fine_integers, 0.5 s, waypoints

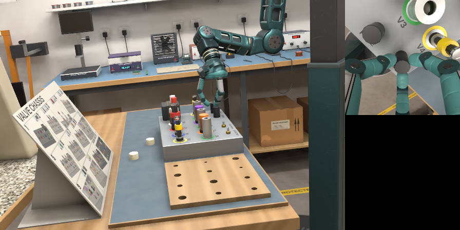R 224 278 100, 6 8 -100, 88 -47 2, 22, tips 0 -19 152, 17 10 152, -17 10 152. Base. Camera -509 1491 452, 59 -77 -26, -81 -58 -10
22439,27815,9953,-26601,-15990,-1372,2210,0,-1908,15244,1659,958,15243,-1716,991,15235,0,0,0

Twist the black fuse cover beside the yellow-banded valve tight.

22470,27730,9960,-30436,-5248,-1015,424,0,-816,14864,410,272,14702,-492,335,14678,-11,-1,-5
